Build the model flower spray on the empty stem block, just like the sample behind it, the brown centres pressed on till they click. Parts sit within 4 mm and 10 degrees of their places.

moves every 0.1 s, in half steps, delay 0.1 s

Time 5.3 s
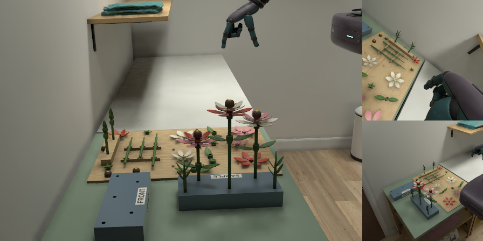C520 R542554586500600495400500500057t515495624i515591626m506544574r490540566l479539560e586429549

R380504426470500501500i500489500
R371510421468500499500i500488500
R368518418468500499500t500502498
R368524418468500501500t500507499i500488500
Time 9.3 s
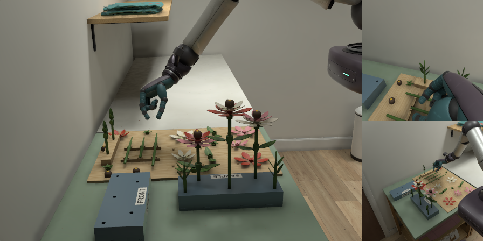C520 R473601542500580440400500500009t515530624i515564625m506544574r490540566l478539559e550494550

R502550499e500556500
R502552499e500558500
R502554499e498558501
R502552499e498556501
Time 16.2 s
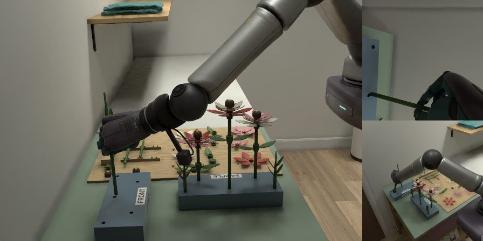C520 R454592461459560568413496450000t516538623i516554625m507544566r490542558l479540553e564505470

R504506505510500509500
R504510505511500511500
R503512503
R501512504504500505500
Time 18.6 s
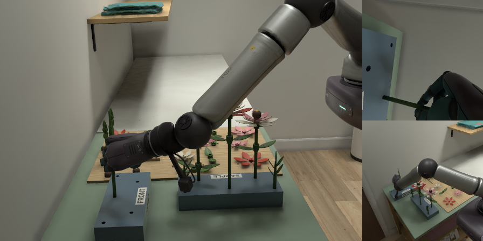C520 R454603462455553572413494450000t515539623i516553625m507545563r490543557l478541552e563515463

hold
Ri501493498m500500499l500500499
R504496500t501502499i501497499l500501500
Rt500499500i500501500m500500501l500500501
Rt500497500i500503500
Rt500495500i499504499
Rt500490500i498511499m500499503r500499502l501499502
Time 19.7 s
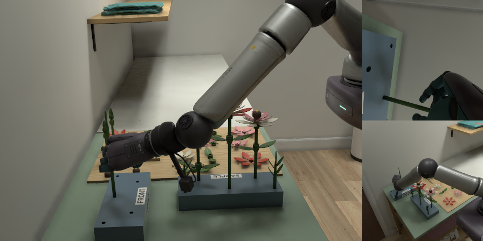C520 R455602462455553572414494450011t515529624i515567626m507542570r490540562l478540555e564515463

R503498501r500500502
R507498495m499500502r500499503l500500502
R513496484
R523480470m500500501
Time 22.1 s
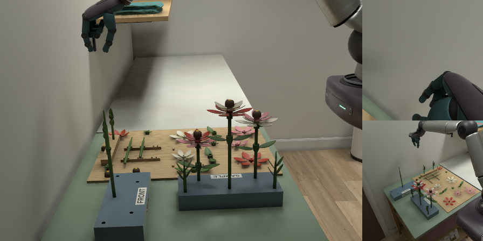C520 R441545522490599505401491495011t515528624i515566626m507543574r490540566l479539560e562486531

R481626584469512492500
R490646547483508496500
R498654522493504498500
R501652508
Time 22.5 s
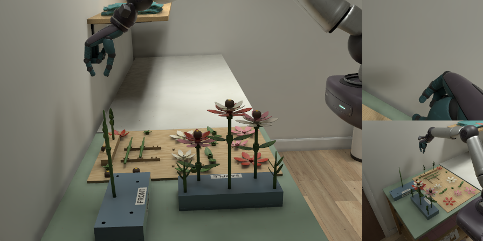C520 R438568533494599491400494502011t515528624i515566626m507543574r490540566l479539560e555497540

R502644506
R501620504
R503592501
R503552501
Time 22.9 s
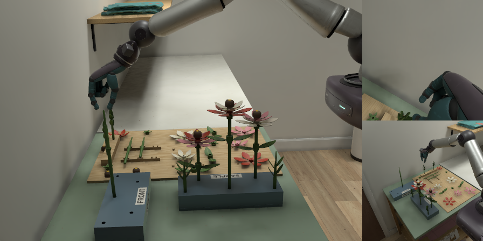C520 R438590534494599491400494502011t515528624i515566626m507543574r490540566l479539560e550505542

R504522499
hold
R502500499
hold
hold
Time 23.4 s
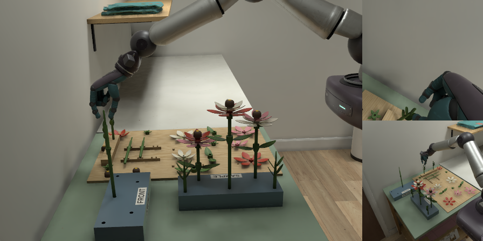C520 R438594534494599491400494502011t515528624i515566626m507543574r490540566l479539560e550506542

R502510499500496500500
R500524500500494500500
R500540500500492500500
R499546503
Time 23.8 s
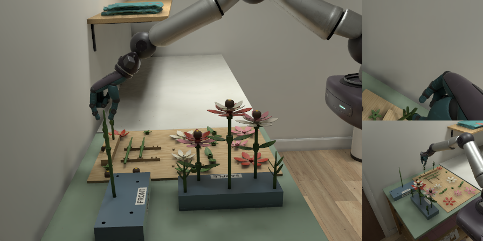C520 R438596534494599491400494500011t515528624i515566626m507543574r490540566l479539560e549509544

R501544502500496500500
R503538501
R502532499
R502528499
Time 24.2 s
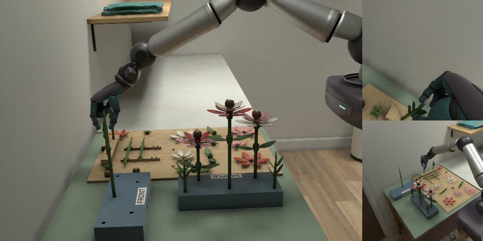C520 R438604534494599491400494497011t515528624i515566626m507543574r490540566l479539560e547514545

R502520499
R503508501
hold
hold
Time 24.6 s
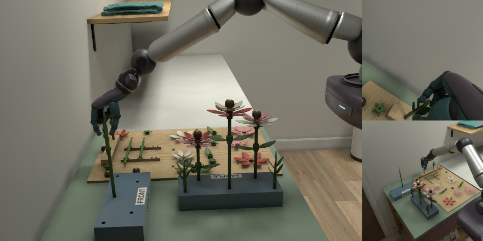C520 R438607534494599491400494497011t515528624i515566626m507543574r490540566l479539560e546515545

hold
hold
hold
R502498499
hold
R501498497
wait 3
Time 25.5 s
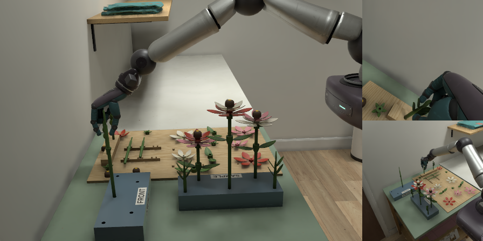C520 R438607533494599491400494497011t515528624i515566626m507543574r490540566l479539560e546515545

Rt500504500i500495500
Rt500505500i500494500
Rt500505500i500493500
Rt500505500i501493500
Rt500505500i501493500
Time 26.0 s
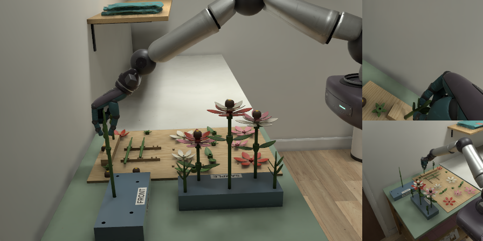C520 R438607533494599491400494497002t515534624i516559626m507543574r490540566l479539560e546515545

Rt500505500i501493500
Rt500505500i501494499
Rt500501499i500496499
Rt501506498i501493498m500500499r500501499l500500499
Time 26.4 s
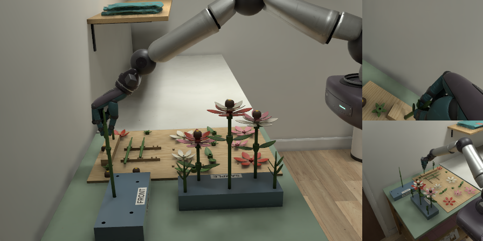C520 R438607533494599491400494497000t515537625i516554626m507543574r490540566l479539560e546515545

Rt501507497i501493497m500500497r500500497l501500497
Rt501508497i501492497
R503486501t501508498m500500497r500500497
R502468499m500500497r500500497l500500498
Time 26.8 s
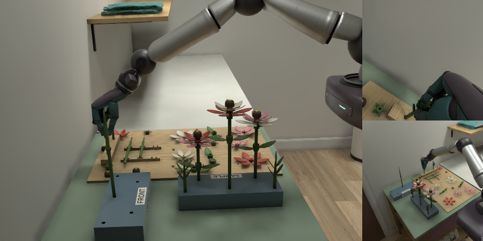C520 R438607533494599491400494497000t515537624i516553626m507543571r491540563l479539557e546515545

R502450499m500500497l500500498
R502438499t501508498m500500497r500500497l500500498e514474503
R504416499m500500497l500501498
R503390497m500500497r499501498
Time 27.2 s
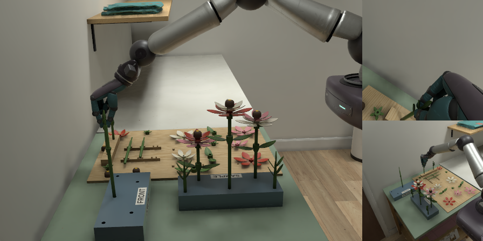C520 R438597533494599491400494498000t515538624i516553626m507544567r491540559l479539554e549510545

R508368482
R513362461500502500500m500501498l500501499
R525386424500506500500r500501499
R533418389500510500500
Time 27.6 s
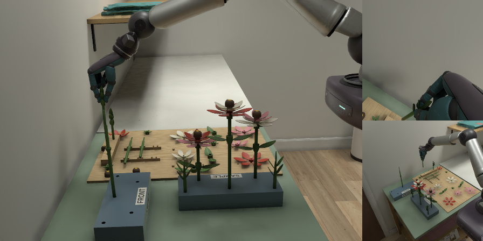C520 R439575528494599491400494499000t515538624i516553626m507544565r490541558l478541553e554498540

R542458362500512500500
R544488351500512500500
R544524357500512500500
R541556371500510500500
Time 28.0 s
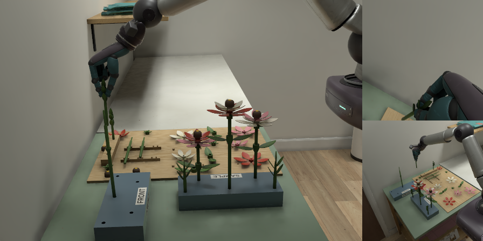C520 R446571503493599491400494506000t515538624i516553626m507545565r490541558l478541553e559488522

R530590409
R517614449500504500500
R508612482
R505590496
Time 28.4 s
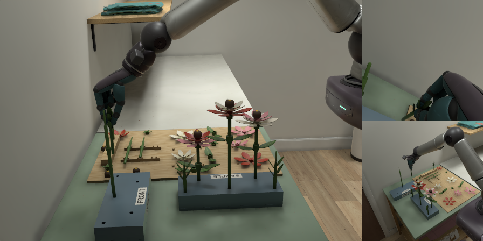C520 R450589491493599492401494509000t515538624i516553626m507545565r490541558l478541553e556492509

R504552500
hold
hold
R501498502
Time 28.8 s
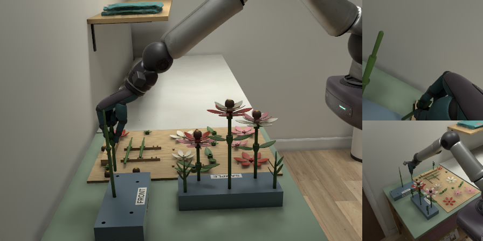C520 R450596491493599492401494509000t515538624i516553626m507545565r490541558l478541553e554495507

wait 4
R501498504
hold
hold
hold
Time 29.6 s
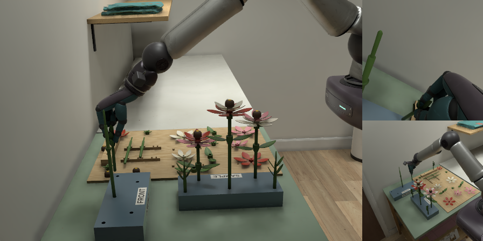C520 R450596491493599492401494509000t515538624i516553626m507545565r490541558l478541553e554495507

hold
R504500500
R507502497
R511504494
R511504494503502501500
R509508495
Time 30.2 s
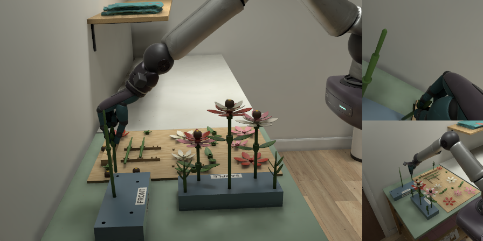C520 R451596490493599492401494509000t515538624i516553626m507545565r490541558l478541553e554495506

R506510498
R504512500
R503512503
R503512501
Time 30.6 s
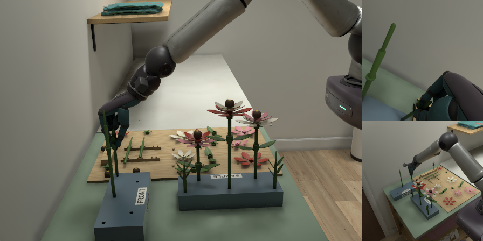C520 R452598490493599493401493510000t515538624i516553626m507545565r490541558l478541553e554496503

R503512501
R501512502
R501512502
R503512501
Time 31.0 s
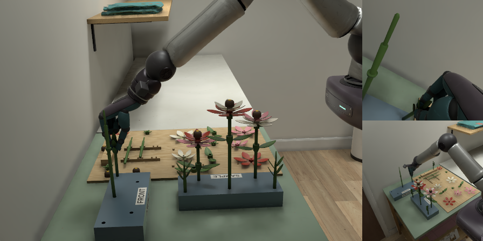C520 R452601490493599493401493510000t515538624i516553626m507545565r490541558l478541553e553497503

R503510501
R503510501
R503512501
R503512501
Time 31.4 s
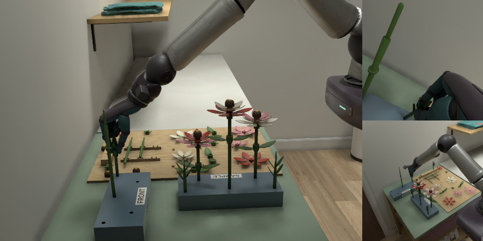C520 R452603489493599493401493510000t515538624i516553626m507545565r490541558l478541553e552499502

R503512501
R501512502
R501512504
R501512504
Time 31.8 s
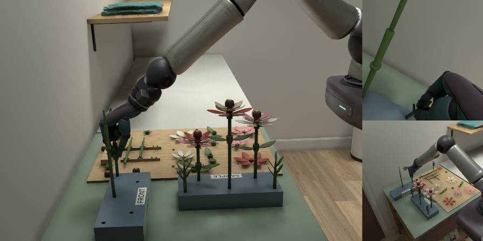C520 R452606489493599493401493510000t515538624i516553626m507545565r490541558l478541553e551500502

R503510503
R503508501
Rt502508497r500501499
hold
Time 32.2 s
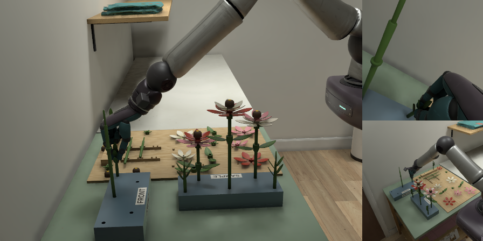C520 R452607489493599493401493510000t515538624i516553626m507545565r490542558l478541553e551501501

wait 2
Rt501507498i501494498
R503498501t500503499i500497499
Rt500499500i500501500
R503494501t500497500i500503500
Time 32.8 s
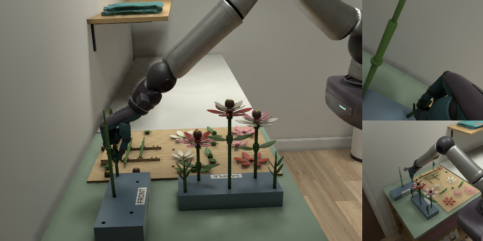C520 R452607489493599493401493510000t515537624i516554626m507545565r490542557l478541553e551501501

R503484501t500495500i499505500
R501466502t501489500i499512499m500499503r500498502l500500502
R501436504t500493500i499510499m500498504r500499504
R500406511i499507500m500498505l501497503
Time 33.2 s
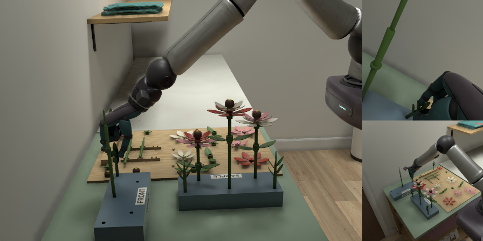C520 R452603489493599493401493510010t515528624i515563625m507543567r490541559l478541554e552498502

R496388540500498500500m500498504r500500502l501498503
R490382574500496500500m500500502r500500502l501499503
R483398612498496501500i500499500m500500502r500500502l500500502
R477420631498494501500m500500502r500500502l500500502
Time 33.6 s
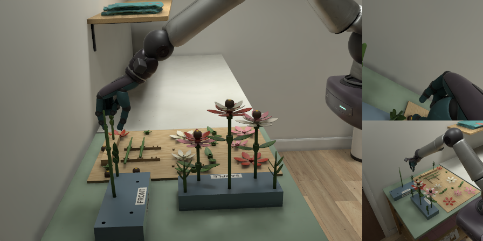C520 R450584500492599493401493509011t515528624i515566626m507542570r490541562l479539557e557490515

R475454647497494499500r500500502l500500502e501512632
R473482654499494498500m499501502r500500502e495532633
R474508657499494498500r500500502e488550626
R474524657498494501500
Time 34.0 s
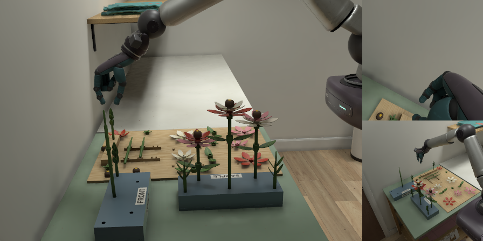C520 R445579525494600492400494505011t515528624i515566626m506542573r490541565l479539559e557493537

R476534655498494501500m500501501r500499501
R475538653498494501500m500501501
R476540646500494500500
R480542632500494500500
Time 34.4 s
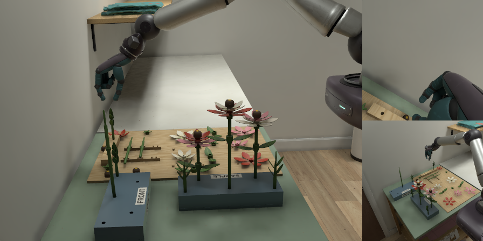C520 R440585552494599491400494501012t515528624i515566626m506543574r490540566l479539559e555507554

R486546593
R493548550
R500534517
R501518502
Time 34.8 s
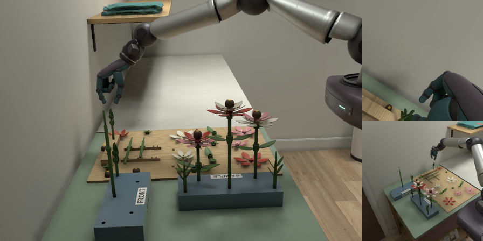C520 R438593564495599491400495499012t515528624i515566626m506543574r490540566l479539559e553518561

R502502499501500502500
hold
hold
R502514499500498500500
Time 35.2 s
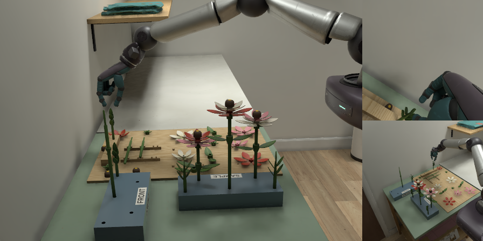C520 R438594564494599491400494499012t515528624i515566626m506543574r490540566l479539559e553518561

R502530499500496500500
R501544497
R501546497500496500500
R501540497
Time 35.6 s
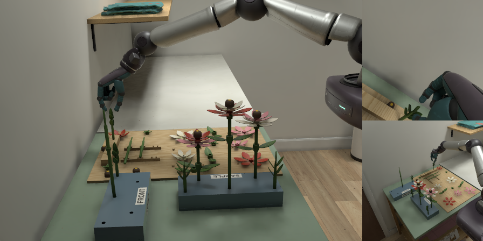C520 R438600564494599491400494497012t515528624i515566626m506543574r490540566l479539559e552522562

R502536499
R502528499
R504526499
R502516499
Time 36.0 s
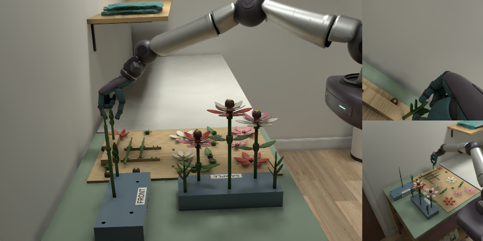C520 R438606564494599491400494497012t515528624i515566626m506543574r490540566l479539559e551526562

hold
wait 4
R504498499
R503498497
hold
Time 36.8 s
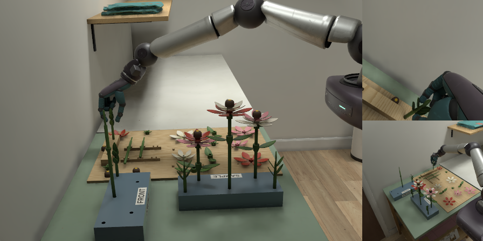C520 R438607564494599491400494497012t515528624i515566626m506543574r490540566l479539559e551526562

hold
Rt500504500i500494500
hold
Rt500504500i501494500
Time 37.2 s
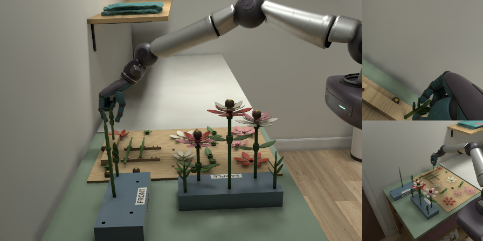C520 R438607563494599491400494497007t515531624i515562626m506543574r490540566l479539559e551526562

Rt500504500i501494500
Ri501494500
Rt500504500i501494500
Rt500504500i501494499
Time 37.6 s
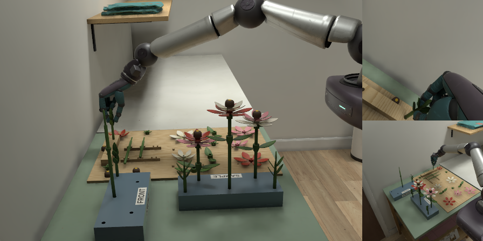C520 R438607563494599491400494497000t515535624i516555626m506543574r490540566l479539559e551526562

Rt500504500
Rt500501500i500498499
Rt500504498i500494498m500500499r500500499l500500499
Rt501507497i501492497m500500497r500500497l501500497
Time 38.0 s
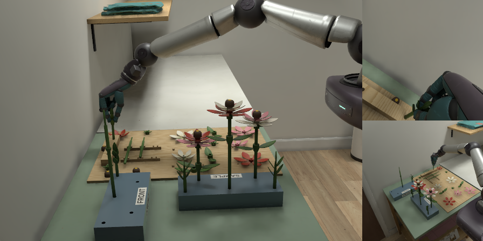C520 R438607563494599491400494497000t515536624i516553626m506544574r490540566l479539559e551526562

Rt501507498
R502490499i501493498m500500497r500500497
R502474499m500500497r500500497l501500497
R502456499m500500497
